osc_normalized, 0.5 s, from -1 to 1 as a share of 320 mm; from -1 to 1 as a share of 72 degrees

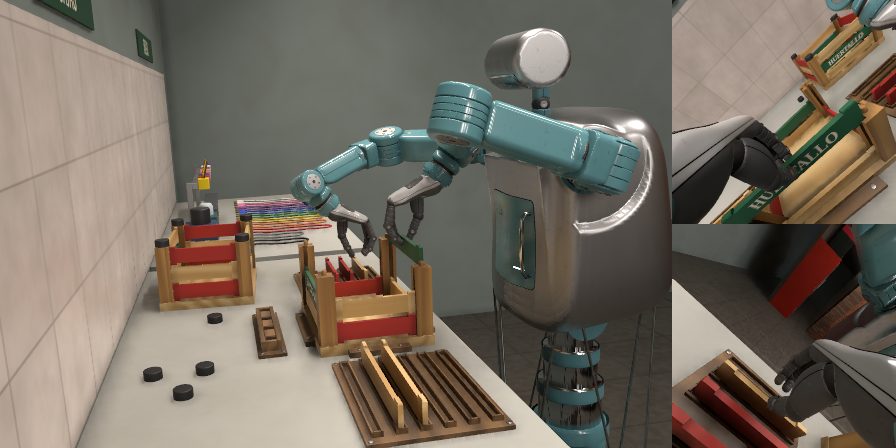R 419 -328 932, -10 0 -99, -99 -1 10, 18, tips 16 31 124, 22 64 125, 4 63 125. L 381 1 1031, 8 -1 -100, -100 1 -8, 3, tips 15 -38 124, 21 -57 125, 4 -57 125. Base. Camera 735 1334 1338, -15 -97 -19, -98 17 -5

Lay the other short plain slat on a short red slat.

[0.000, 0.000, 0.000, 0.000, 0.000, 0.000, 0.62, 0.000, 0.000, 0.000, 0.000, 0.000, 0.000, 0.000, 0.000, 0.000, 0.001, 0.000, -0.011, 0.000, 0.000, 0.000, 1.00, 0.004, 0.000, 0.003, 0.000, 0.000, 0.000, 0.000, 0.000, 0.000, 0.000, 0.000, 0.000]
